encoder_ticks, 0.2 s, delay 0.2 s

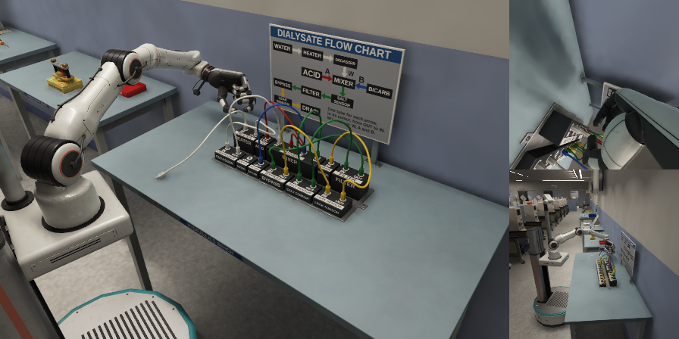R joints -33 63 50 -101 109 0, 731 142 131, -28 -87 -40, 96 -26 -10, 9, tips 24 45 154, 25 89 156, 9 62 105, -14 57 94, -30 56 85. Torso joints 524. Base. Camera 0 -1036 836, 45 68 -57, 82 -58 -5
1678,2765,2621,902,3290,2052,9,24,45,154,25,89,156,9,62,105,-14,57,94,-30,56,85,524,0,0,2048

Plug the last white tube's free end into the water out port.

1600,2603,2846,1007,3196,2140,9,25,45,154,25,88,156,8,62,104,-14,57,94,-30,56,85,524,0,0,2048
